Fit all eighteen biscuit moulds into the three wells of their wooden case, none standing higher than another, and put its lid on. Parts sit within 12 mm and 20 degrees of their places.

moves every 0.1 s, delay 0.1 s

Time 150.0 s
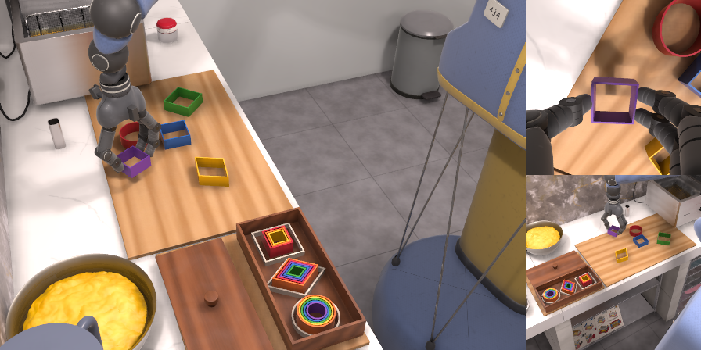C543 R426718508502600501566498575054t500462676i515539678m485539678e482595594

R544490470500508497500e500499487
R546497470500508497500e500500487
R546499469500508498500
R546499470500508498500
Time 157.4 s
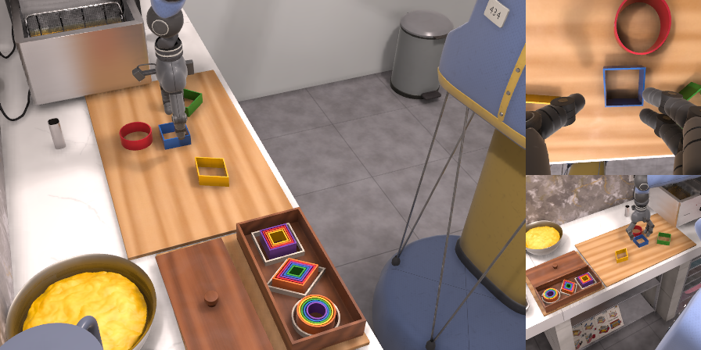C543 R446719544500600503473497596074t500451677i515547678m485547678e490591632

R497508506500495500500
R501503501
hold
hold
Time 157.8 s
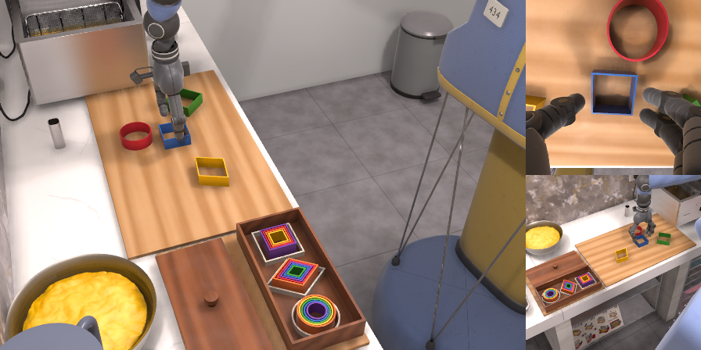C543 R445722545500600503468497595074t500451677i515547678m485547678e490593633

hold
R500502500
R499506499
R500510499
R501512499
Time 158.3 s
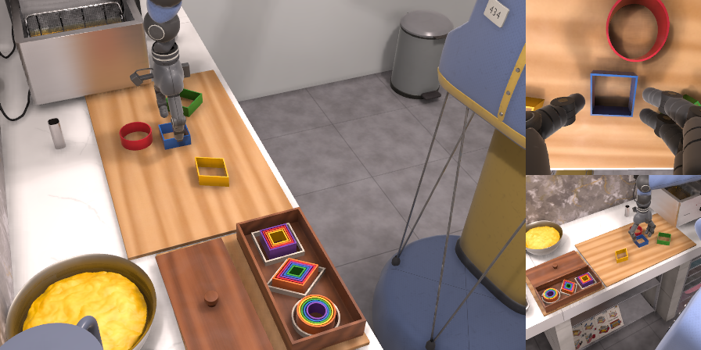C543 R444723546500600503469497595074t500451677i515547678m485547678e490594633

R501509499
R501505500
hold
hold
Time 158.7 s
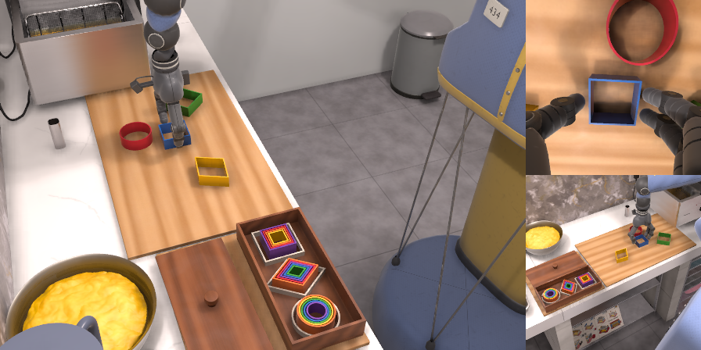C543 R444728545500600503469497595074t500451677i515547678m485547678e489597632

hold
Rt500505500i500495500m500495500
hold
Rt500505500i500495500m500495500
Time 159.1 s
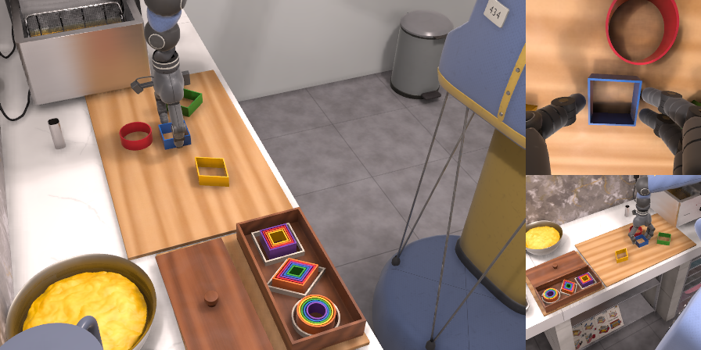C543 R444728545499600503469497595069t500454677i515545678m485545678e489597632

Rt500505500i500495500m500495500
Rt500501500i500495500m500495500
Rt500502500i500499500m500499500
Rt500505499i500498499m500498499
hold
Ri500497499
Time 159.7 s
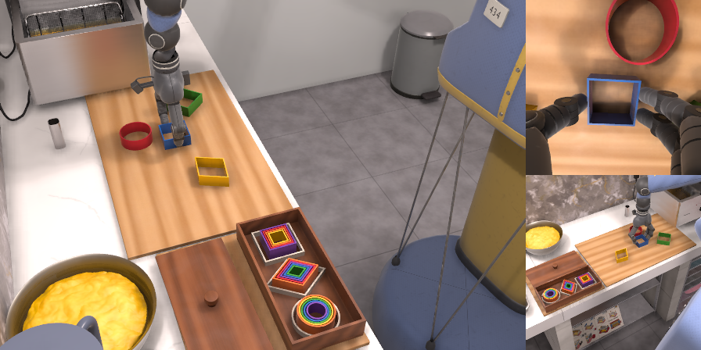C543 R444728545499600503469497595063t500456677i515542678m485542678e489597632

Rm500497500
hold
hold
R501493499
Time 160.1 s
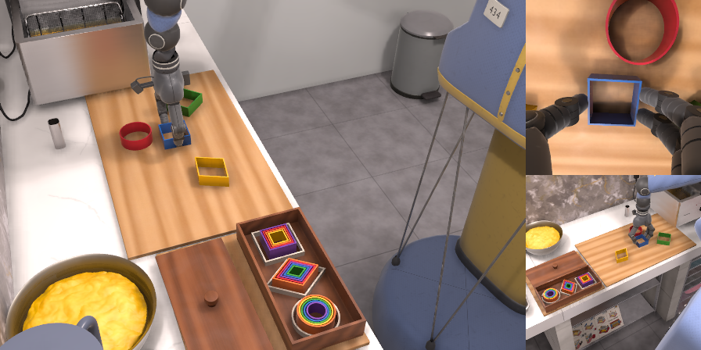C543 R444728545500600503469497595063t500457676i515542678m485542678e489597632

R502486499
R503475496500503500500
R506468491500507500500
R514469480500513499500
